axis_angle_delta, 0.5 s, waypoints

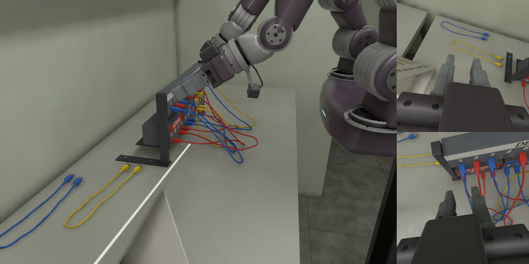R 521 -44 301, 58 0 -81, 0 -100 1, 28. L 475 272 360, 83 13 -54, 14 -99 -1, 28. Base. Camera 265 902 563, 24 -88 -41, -97 -26 -1

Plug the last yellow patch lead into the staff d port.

right rotation: 0.19 -0.98 -0.08 0.4
left rotation: 0.38 0.93 -0.03 0.2
base: 7.7 0.0 -0.1
